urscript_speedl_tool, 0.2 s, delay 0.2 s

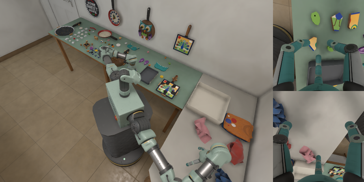R 447 923 149, 0 100 0, -68 0 73, 142, tips 0 -82 147, 71 41 147, -71 41 147. L 1 1073 1080, -2 96 27, -7 -27 96, 52, tips 0 34 147, 30 -17 147, -29 -17 147. Base. Camera 1128, 4 80 60, 100 -5 0

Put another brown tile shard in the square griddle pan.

speedl(in_tool([0.000, 0.000, 0.000, 0.00, 0.00, 0.00]), a=5) # right
rq_move(0) # right
set_thumb([0.000, 0.000, 0.000]) # right
set_index([0.000, 0.000, 0.000]) # right
set_middle([0.000, 0.000, 0.000]) # right
speedl(in_tool([0.001, -0.015, 0.049, 0.00, 0.00, 0.00]), a=5) # left
rq_move(161) # left
set_thumb([0.000, 0.000, 0.000]) # left
set_index([0.000, 0.000, 0.000]) # left
set_middle([0.000, 0.000, 0.000]) # left
set_base([0.000, 0.000, 0.00])
